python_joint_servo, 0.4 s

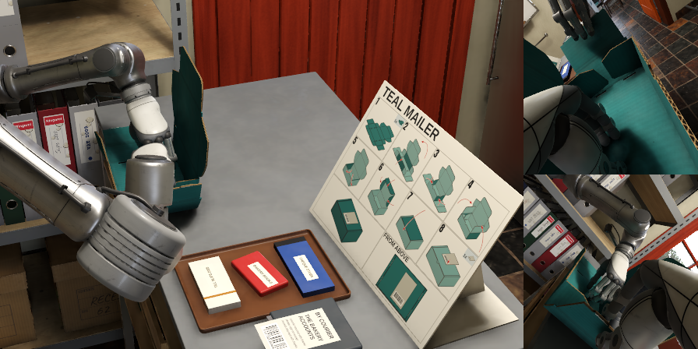R joints 33 65 -78 116 -32 -6 68, 484 -127 969, 36 29 -89, 26 88 39, 6, tips 15 31 134, 24 54 136, 7 54 135, -12 55 131. L joints 25 19 -29 96 59 -80 -54, 567 69 879, 7 -3 -100, 5 100 -3, 29, tips 15 -28 134, 25 -72 136, 6 -73 135, -11 -73 131. Torso joints 875. Base. Camera -72 -1319 1864, 46 70 -55, 83 -55 0
right.servo_j([0.580, 1.141, -1.363, 2.025, -0.556, -0.107, 1.194])
right.gripper.move(0.006)
right.move_thumb(0.015, 0.031, 0.134)
right.move_index(0.024, 0.054, 0.136)
right.move_middle(0.007, 0.054, 0.135)
right.move_ring(-0.012, 0.055, 0.131)
left.servo_j([0.444, 0.337, -0.515, 1.670, 1.031, -1.393, -0.941])
left.gripper.move(0.029)
left.move_thumb(0.015, -0.028, 0.134)
left.move_index(0.025, -0.072, 0.136)
left.move_middle(0.006, -0.073, 0.135)
left.move_ring(-0.011, -0.073, 0.131)
torso.move(0.875)
base.move(0.000, 0.000, 0.000)

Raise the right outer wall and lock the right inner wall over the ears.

right.servo_j([0.282, 1.179, -0.996, 2.004, -0.523, 0.181, 1.130])
right.gripper.move(0.043)
right.move_thumb(0.012, 0.016, 0.134)
right.move_index(0.025, 0.078, 0.135)
right.move_middle(0.007, 0.079, 0.135)
right.move_ring(-0.012, 0.077, 0.131)
left.servo_j([0.437, 0.333, -0.514, 1.643, 1.040, -1.376, -0.967])
left.gripper.move(0.031)
left.move_thumb(0.014, -0.026, 0.135)
left.move_index(0.026, -0.072, 0.136)
torso.move(0.874)
